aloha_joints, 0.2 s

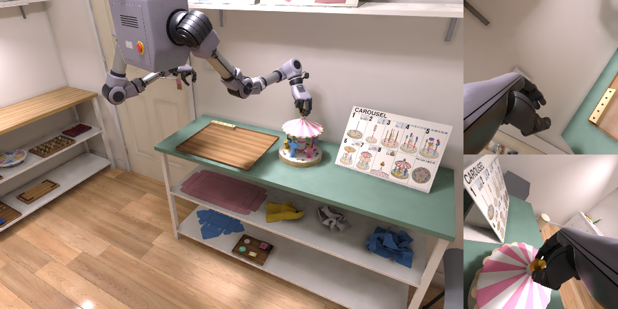R joints 35 0 58 -36 -106 107, 543 -374 254, 0 -1 -100, -39 -92 1, 19, tips 14 29 124, 22 65 126, 5 62 125, -12 43 55, -28 41 51. L joints -28 9 136 0 -50 0, 382 304 305, 36 12 -92, -93 13 -35, 25, tips 15 -27 124, 22 -67 125, 5 -67 125, -11 -40 66, -27 -37 59. Torso joints 730. Base. Camera -674 -1148 885, 58 62 -52, 71 -70 -4
[-0.483, 0.164, 2.368, -0.008, -0.876, -0.008, 0.26, 0.015, -0.027, 0.124, 0.022, -0.067, 0.125, 0.005, -0.067, 0.125, -0.011, -0.040, 0.066, -0.027, -0.037, 0.059, 0.610, -0.006, 1.010, -0.625, -1.851, 1.866, 0.20, 0.014, 0.029, 0.124, 0.022, 0.065, 0.126, 0.005, 0.062, 0.125, -0.012, 0.043, 0.055, -0.028, 0.041, 0.051, 0.730, 0.000, 0.000, 0.000]

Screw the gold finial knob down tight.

[-0.482, 0.163, 2.369, -0.006, -0.877, -0.009, 0.26, 0.015, -0.026, 0.124, 0.022, -0.067, 0.125, 0.005, -0.067, 0.125, -0.011, -0.040, 0.066, -0.027, -0.037, 0.059, 0.610, -0.005, 1.010, -0.627, -1.846, 1.858, 0.04, 0.016, 0.034, 0.123, 0.022, 0.062, 0.125, 0.005, 0.061, 0.124, -0.012, 0.043, 0.055, -0.028, 0.041, 0.051, 0.730, 0.000, 0.000, 0.000]
